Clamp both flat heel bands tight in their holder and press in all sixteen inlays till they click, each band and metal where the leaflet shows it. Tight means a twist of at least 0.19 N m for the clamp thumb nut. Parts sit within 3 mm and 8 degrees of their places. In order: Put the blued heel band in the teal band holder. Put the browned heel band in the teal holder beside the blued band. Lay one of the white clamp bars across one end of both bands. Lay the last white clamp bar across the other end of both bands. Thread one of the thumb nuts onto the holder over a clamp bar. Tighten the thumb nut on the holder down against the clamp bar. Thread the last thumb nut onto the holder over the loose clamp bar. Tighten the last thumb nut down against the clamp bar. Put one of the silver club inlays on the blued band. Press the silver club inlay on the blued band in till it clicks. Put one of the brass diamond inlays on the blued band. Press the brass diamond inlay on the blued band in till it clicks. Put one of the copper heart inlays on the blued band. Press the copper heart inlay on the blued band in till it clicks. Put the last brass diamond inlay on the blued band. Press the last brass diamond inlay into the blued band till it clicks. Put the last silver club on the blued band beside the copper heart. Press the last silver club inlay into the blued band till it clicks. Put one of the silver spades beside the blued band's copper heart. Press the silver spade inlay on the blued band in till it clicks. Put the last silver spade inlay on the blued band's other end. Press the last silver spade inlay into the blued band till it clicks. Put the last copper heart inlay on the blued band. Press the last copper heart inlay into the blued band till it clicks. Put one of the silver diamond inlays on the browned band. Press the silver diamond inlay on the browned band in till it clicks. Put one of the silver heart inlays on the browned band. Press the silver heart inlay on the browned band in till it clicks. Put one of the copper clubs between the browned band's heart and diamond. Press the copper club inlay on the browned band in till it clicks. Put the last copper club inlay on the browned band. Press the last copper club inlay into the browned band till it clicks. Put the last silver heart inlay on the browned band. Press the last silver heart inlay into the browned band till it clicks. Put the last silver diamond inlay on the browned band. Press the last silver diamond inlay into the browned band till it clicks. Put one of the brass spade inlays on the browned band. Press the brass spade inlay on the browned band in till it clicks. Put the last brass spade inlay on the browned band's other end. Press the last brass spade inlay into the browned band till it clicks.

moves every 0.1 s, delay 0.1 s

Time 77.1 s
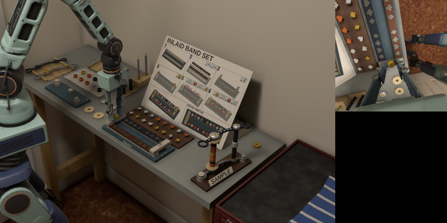C534 R449758628500600500443500418033e410615595

R500500500500443500500
R500500500500443500500
R500500500500443500500
R500501500500453500500
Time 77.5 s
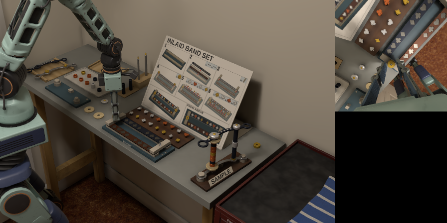C534 R449758628500600500527500404033e413617589

R500501500500474500500
R500500500
hold
hold
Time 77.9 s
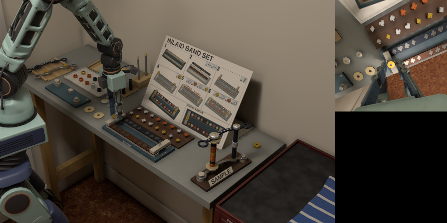C534 R449758628500600500558500418033e415618585

R500500500500501500482
hold
R500500500500500500500
hold
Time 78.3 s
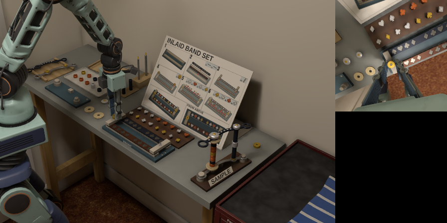C534 R449758628500600501557500418024e415618585

hold
hold
R500500500500508500500
R500500500500529500500
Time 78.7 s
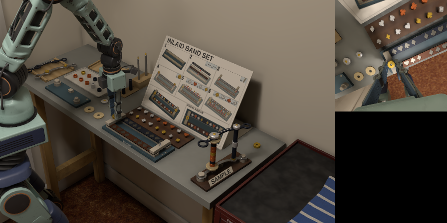C534 R449758628500600501556500417023e415618585

R500500500500547500500
R500500500500554500500
R500500500500554500500
R500500500501554500500
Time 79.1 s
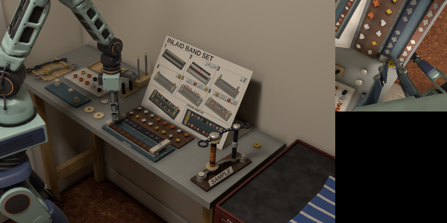C534 R449758628500600500490500401023e413617590

R500500500501554500500
R500499501500553500500
R500499501500553500500
R500499501500554500500
